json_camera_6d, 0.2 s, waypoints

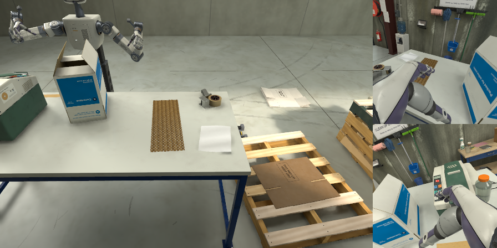R -1157 -644 1707, 77 62 14, -30 55 -78, 96, tips 15 -12 123, 21 106 124, 4 106 125, -13 107 122, -28 104 102. L -433 -625 1853, -46 88 -7, -63 -27 73, 96, tips 15 12 123, 21 -106 124, 4 -106 125, -13 -107 122, -28 -104 102. Base. Camera 1892, 0 -80 -60
{"right": {"position": [-1.157, -0.644, 1.707], "rotation": [0.562, -0.564, -0.604, -0.296, 0.545, -0.784], "gripper": 0.096, "thumb": [0.015, -0.012, 0.123], "index": [0.021, 0.106, 0.124], "middle": [0.004, 0.106, 0.125], "ring": [-0.013, 0.107, 0.122], "little": [-0.028, 0.104, 0.102]}, "left": {"position": [-0.433, -0.625, 1.853], "rotation": [-0.622, -0.384, -0.682, -0.630, -0.272, 0.728], "gripper": 0.096, "thumb": [0.015, 0.012, 0.123], "index": [0.021, -0.106, 0.124], "middle": [0.004, -0.106, 0.125], "ring": [-0.013, -0.107, 0.122], "little": [-0.028, -0.104, 0.102]}, "base": [0.000, 0.000, 0.000]}

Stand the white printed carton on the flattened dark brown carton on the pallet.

{"right": {"position": [-1.157, -0.644, 1.706], "rotation": [0.562, -0.564, -0.605, -0.296, 0.546, -0.784], "gripper": 0.096, "thumb": [0.015, -0.012, 0.123], "index": [0.021, 0.106, 0.124], "middle": [0.004, 0.106, 0.125], "ring": [-0.013, 0.107, 0.122], "little": [-0.028, 0.104, 0.102]}, "left": {"position": [-0.433, -0.625, 1.853], "rotation": [-0.622, -0.384, -0.682, -0.630, -0.273, 0.728], "gripper": 0.083, "thumb": [0.063, -0.030, 0.117], "index": [0.023, -0.123, 0.115], "middle": [0.004, -0.122, 0.122], "ring": [-0.013, -0.115, 0.119], "little": [-0.030, -0.106, 0.101]}, "base": [0.000, 0.000, 0.000]}
